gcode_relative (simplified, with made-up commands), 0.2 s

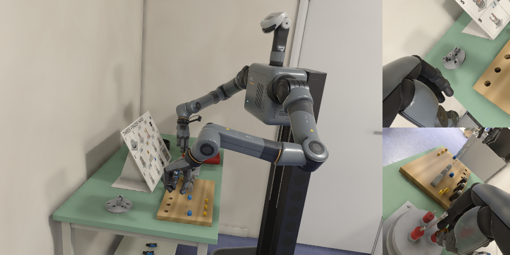R 409 -158 106, 0 6 -100, 20 98 6, 2, tips 17 37 123, 24 56 124, 6 54 124, -14 43 56. L 527 376 172, 0 0 -100, -81 59 0, 23, tips 16 -27 124, 25 -67 125, 6 -66 125, -13 -40 67. Base. Camera 692 1313 679, -20 -94 -29, -98 18 8

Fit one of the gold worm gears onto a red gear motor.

T1 G91 G1 X0.0 Y0.0 Z0.0 A0.0 B0.0 C0.0 S0.0
T1 M100 (thumb) -1.3 -9.9 3.0
T1 M100 (index) 1.0 6.7 2.3
T1 M100 (middle) 0.0 3.5 1.6
